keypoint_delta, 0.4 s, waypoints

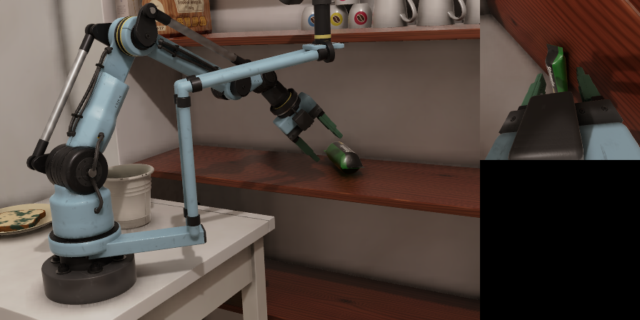R 176 304 1343, 64 74 20, -74 66 -13, 63. Camera 380, -1 24 97, 100 6 0

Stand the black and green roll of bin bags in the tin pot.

R518503505501500497499499505
